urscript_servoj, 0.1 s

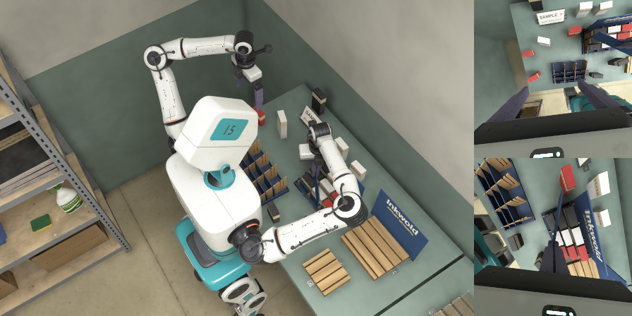R joints 115 20 -103 96 -67 83 13, 429 -46 214, 0 0 -100, 87 -50 0, 2. L joints -10 138 40 101 -38 98 -143, 347 270 412, 0 0 -100, 0 -100 0, 128. Torso joints 405. Base. Camera -171 -697 1716, 22 49 -84, 85 -52 -8
servoj([2.0020, 0.3410, -1.8038, 1.6836, -1.1734, 1.4531, 0.2241]) # right
rq_move(251) # right
servoj([-0.1686, 2.4089, 0.6959, 1.7713, -0.6683, 1.7123, -2.4908]) # left
rq_move(0) # left
set_torso([0.405])
set_base([0.000, 0.000, 0.0000])

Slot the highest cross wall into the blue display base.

servoj([2.0052, 0.3400, -1.8027, 1.6880, -1.1727, 1.4534, 0.2289]) # right
rq_move(255) # right
servoj([-0.1622, 2.4034, 0.6947, 1.7766, -0.6693, 1.7142, -2.4895]) # left
set_base([-0.002, 0.000, -0.0181])
